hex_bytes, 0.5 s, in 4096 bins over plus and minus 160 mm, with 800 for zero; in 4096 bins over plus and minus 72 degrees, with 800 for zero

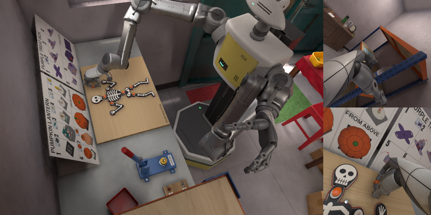R -287 1081 788, -4 100 0, -100 -4 -7, 1, tips 18 39 122, 19 64 123, 7 47 70, -11 45 62. L 266 533 223, -92 3 -39, -39 -7 92, 104, tips 9 10 133, 25 -112 135, 7 -113 135, -11 -113 131. Base. Camera 1108, 9 85 52, 99 -11 0

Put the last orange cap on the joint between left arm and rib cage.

87456E69A800800800FFF80080080080080080080080D7E580080F7F48028037FC800800800000800800800800800800800800800800800800800800800
